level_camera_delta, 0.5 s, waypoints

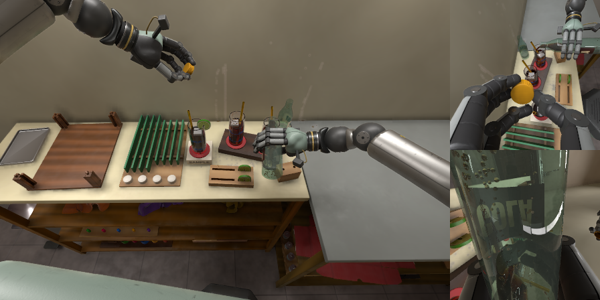R 103 531 429, -96 26 12, -25 -96 9, 0, tips 0 -7 141, 23 -1 142, 0 5 145, -23 -1 141. L -111 341 544, 71 67 23, 7 25 -97, 25, tips 0 18 144, 23 -15 146, 0 -25 146, -23 6 140. Base. Head 8 52. Camera 722, 0 79 61, 100 0 0

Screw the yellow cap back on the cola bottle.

R500511498531499495500t500523486i500492497m500486493r500493497 L500500500500500500485t500478490i500516493m500519494r500500500 B500500500 E501500
